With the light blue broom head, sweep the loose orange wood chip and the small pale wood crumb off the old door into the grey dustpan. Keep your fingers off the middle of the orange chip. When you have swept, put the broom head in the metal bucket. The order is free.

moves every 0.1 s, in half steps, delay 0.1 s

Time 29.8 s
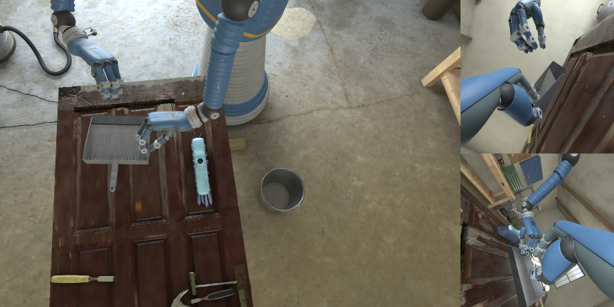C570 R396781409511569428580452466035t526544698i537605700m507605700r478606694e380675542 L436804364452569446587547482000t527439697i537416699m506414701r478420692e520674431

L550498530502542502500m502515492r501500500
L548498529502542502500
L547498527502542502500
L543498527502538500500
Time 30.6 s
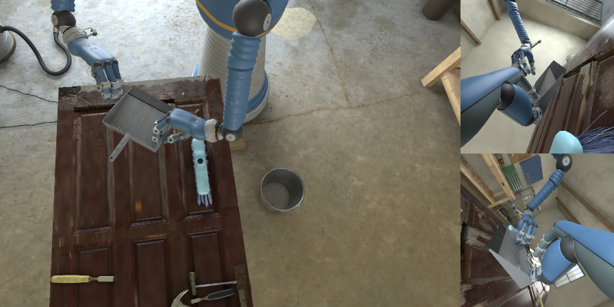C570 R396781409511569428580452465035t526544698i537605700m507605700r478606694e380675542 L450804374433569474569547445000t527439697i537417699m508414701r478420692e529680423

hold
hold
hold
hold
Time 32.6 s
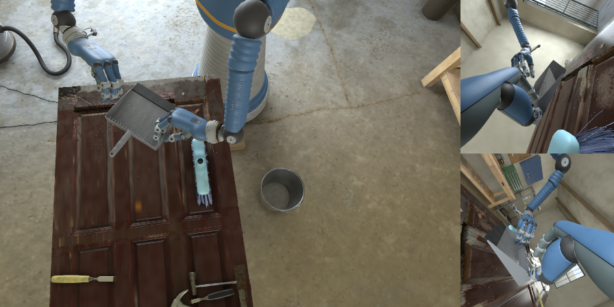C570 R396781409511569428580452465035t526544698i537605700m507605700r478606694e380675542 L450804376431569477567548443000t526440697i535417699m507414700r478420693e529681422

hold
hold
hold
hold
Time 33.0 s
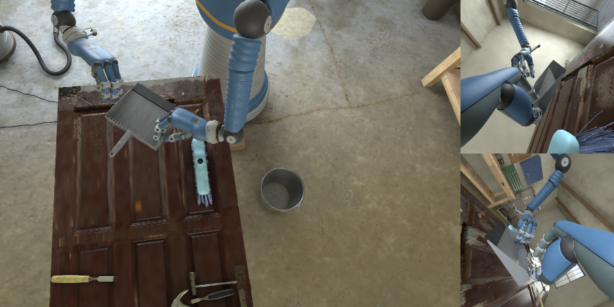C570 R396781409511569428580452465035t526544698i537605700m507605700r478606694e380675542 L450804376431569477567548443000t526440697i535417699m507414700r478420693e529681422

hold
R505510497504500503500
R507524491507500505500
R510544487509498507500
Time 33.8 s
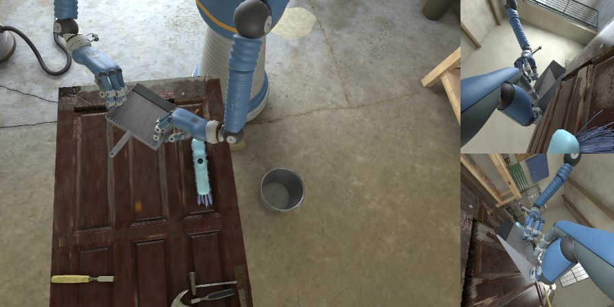C570 R398791407508574433583458464035t526544698i537605700m507606700r478606694e383679536 L450805375431569477567548443000t526440697i535417699m507414700r478420693e529681422

R501534504i500496500m500495500r500495500 Lt504471489m501518490r500499501
R499518504t500504500i500495500m500495500r500495500
R501508504t500503499i500498500m500499500
Rt501511497i500494499m500497499
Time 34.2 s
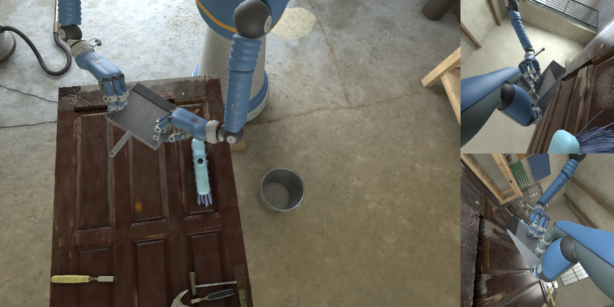C570 R398799407508574433583458463023t527551698i537600700m507600700r478601694e384684534 L450804376431569477567548443000t526440697i535417699m507414700r478420693e529681422

Rt500503499i500499500r500495500
Rt501511497i500493498m500496499r500495500
Rt499494502i500497501m500496501r500495500
Rr500495500
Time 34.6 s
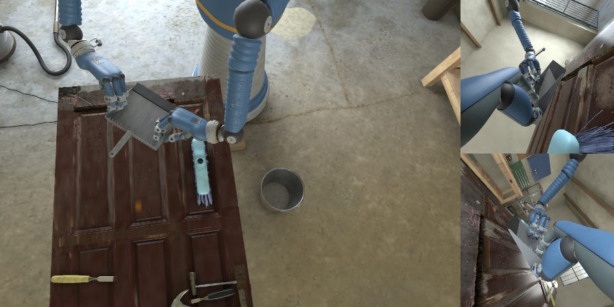C570 R398799407507574433583458463013t527558696i537596699m507597699r478595694e384684534 L451804376431569477567548443000t526440697i535417699m507414700r478419694e529681422

Rt499493502i500499501m500496501r500495500
Ri500495500m500494500r500495500
Ri500494500m500494500r500495500
Ri500494500m500499500r500496500
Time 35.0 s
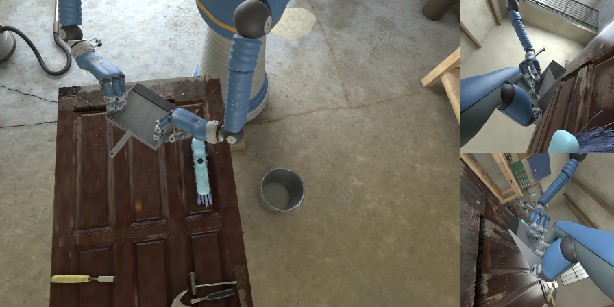C570 R398799406507574433583458463014t526552698i537593700m507593700r478590694e384684534 L450804376431569477567548443000t526440697i535417699m507414700r478419694e529681422

Rt500503500m500498499r500496500
Rt502516496i500493497m500495497
Rt503528491i500487494m500490496
Rt504533487i499484492m501488494
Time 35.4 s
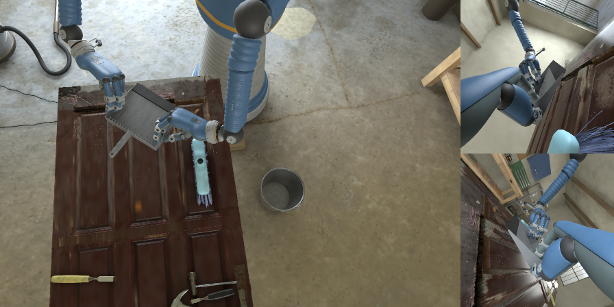C570 R398799406507574433583458463005t527556698i537585699m507590700r478584694e384684534 L450804376431569477567548443000t526440697i535417699m507414700r478419694e529681422

Rt503529488 Li500519491m502519489
Rt504529489i499484494m501486494r500498499
Rr501494497
Rt504527490
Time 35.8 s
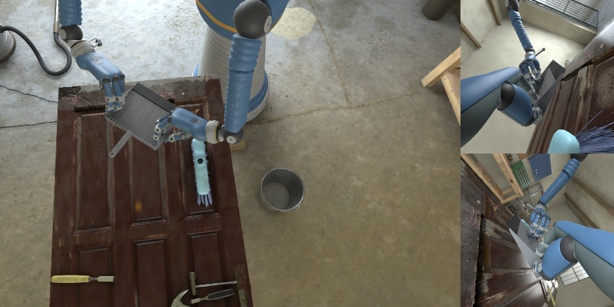C570 R398799407507574433583459463000t526561696i536584698m507590700r478584694e384684534 L450804375431569478567548443000t526440697i535417699m509414700r478419694e529681422

Rt504528489i499484493
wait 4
R499494504
hold
Lt504472489m499520488
hold
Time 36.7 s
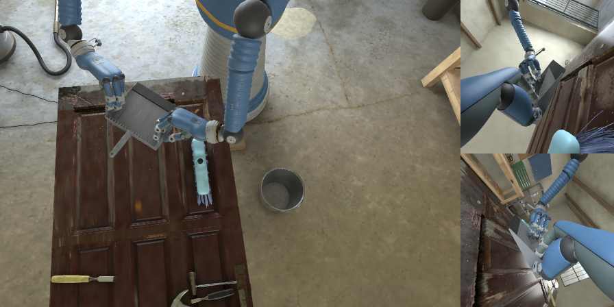C570 R398799407507574434584459463000t526561696i537583699m507589700r478584694e384683534 L450804376431569477567548443000t526440697i535417699m510414700r478419694e529681422

hold
L502496502500500500500t503485495i501510496m501510494
Lt501500500i500499500m501500500
L502496502t500501500i500498500m501498500r500498500
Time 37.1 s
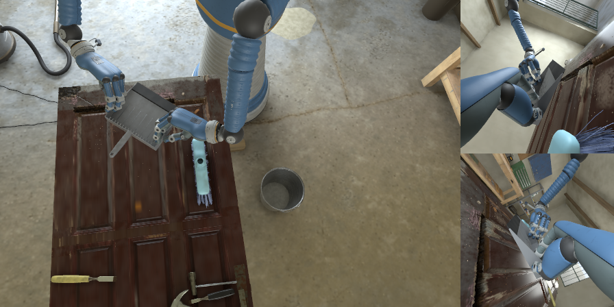C570 R398799407507575434584459463000t526561696i537583699m507589700r478583694e384683534 L450804376431569477567547443000t526440697i536417699m508414700r478419694e529681423

R499494504 Lt500503500i499498500m501498500r500497500
Lt500503500i500497500m501497500r500496500
Lt500506500i500492500m500491499r500489501
Lt500504500i501490500m499491499r500489500
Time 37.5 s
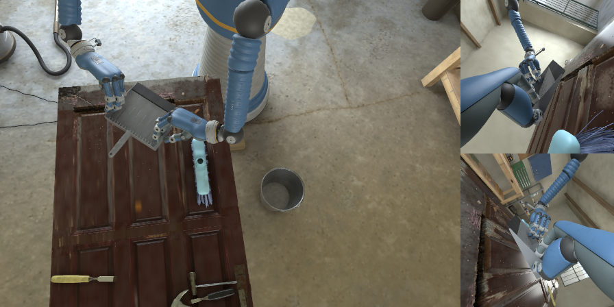C570 R397799407507575434584459463000t526561696i537583699m507589700r478583693e384683534 L450804376431569478567548443006t526444697i535412699m509410701r478415694e529681422

Lt500502500i501493500m498495499r500490500
Lt500500501i501497501
Lm499501500
Rm501487493r500498499 L502486502t500509501i501491501m500491500r500489500
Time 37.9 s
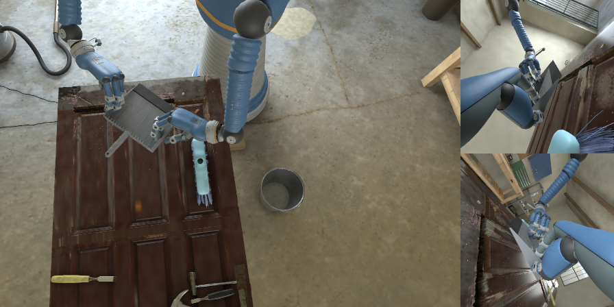C570 R397799407507574434583459463000t526561696i537584699m507588700r479581693e384683534 L450804376431569478567548443017t526447698i536404700m507403700r478404694e529681422

L502468502t500518500i501482500m500483500r500482500
L504442503t500525500i500478500m500483500r500475500
L506418501498496498500t500521500i500479500m500481500r500481500
L517422494497488492500m500486500r500488499
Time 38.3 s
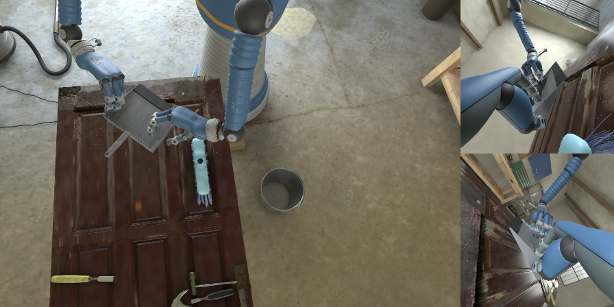C570 R397799407507574434583459463000t526561696i537584699m507588700r478581692e384683534 L451800375431569477567548443049t526463698i537388700m507388700r478386694e529677423

L530444486494476487500
R507502507498504498500e489532506 L543474480492470483500r500498500
R514508512498510498500e462546541 L550492475491466480500
R526514518498516498500e436568577 L548498475491468480500
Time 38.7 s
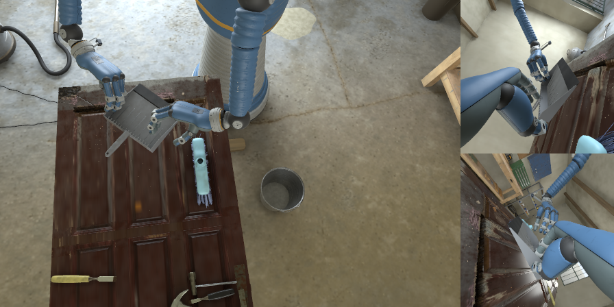C570 R398799407507574434583459463000t526561696i537584699m507588700r478581692e383684534 L456790373439572467576542451075t526475698i537375700m507375700r478374693e529661429

R525508520496518499500e424594602 L539498482490474484500
R525506520494520497500e430616607 L532496489492478487500
R519502519492520497500e444630603 L528498488494480489500e486494512
R524504518492520497500e462638591 L526498488494482489500
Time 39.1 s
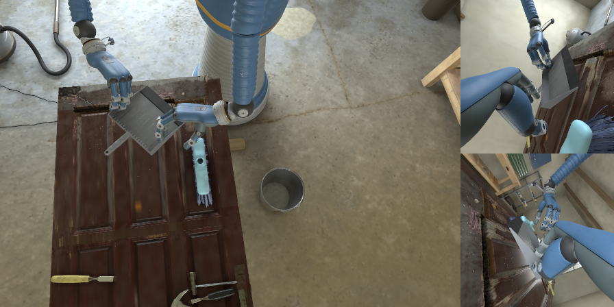C570 R402802409498575434579461454000t526561696i537584699m507588700r478581692e371695552 L464791368454575453588531464075t526476698i537375700m507374700r478374694e527654435

R521504519492520497500e477644586 L526500486496482489500
R526508518492520497500t504527490m501487493r500499500e491644575 L526500488496482489500
R521508519490522497500 L526500488496482489500
R526510518490520497500 L526498488494482489500
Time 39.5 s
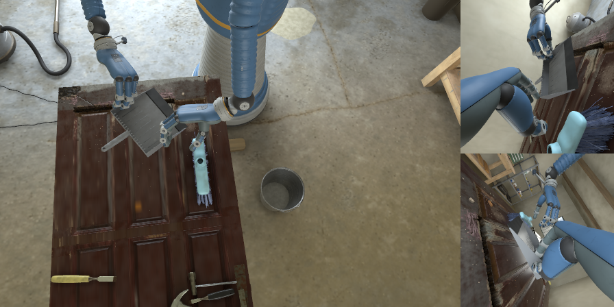C570 R406804412488574434572461443000t526561696i537584699m507588700r478581693e365718568 L470791364466577445594523475075t526476698i537375700m507374700r478374694e525650438

R523508520490520499500 L526496486494482489500
R525508520492520499500 L526498488494482489500
R525512520492522499500 L526500488496482489500
R530514519492524499500e555630536 L528500486494480489500
